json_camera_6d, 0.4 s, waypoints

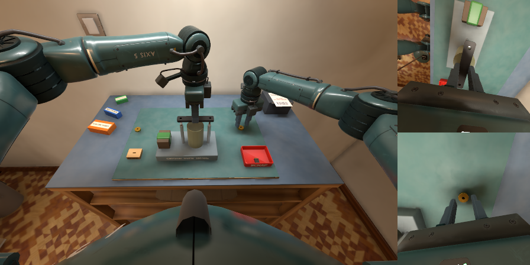R 189 -40 655, 0 69 72, 96 -20 19, 35. L -11 -52 486, 0 69 72, -1 -72 69, 21. Base. Head -1 46. Camera 495, 0 -69 -72
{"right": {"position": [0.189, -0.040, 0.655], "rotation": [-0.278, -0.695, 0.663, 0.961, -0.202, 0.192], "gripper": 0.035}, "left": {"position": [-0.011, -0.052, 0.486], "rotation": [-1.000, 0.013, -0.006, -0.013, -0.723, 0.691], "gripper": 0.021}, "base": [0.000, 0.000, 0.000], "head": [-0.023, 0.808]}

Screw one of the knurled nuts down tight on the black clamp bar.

{"right": {"position": [0.189, -0.039, 0.656], "rotation": [-0.274, -0.695, 0.665, 0.962, -0.197, 0.191], "gripper": 0.035}, "left": {"position": [-0.011, -0.051, 0.488], "rotation": [-1.000, 0.012, -0.006, -0.013, -0.723, 0.691], "gripper": 0.000}, "base": [0.000, 0.000, 0.000], "head": [-0.024, 0.808]}
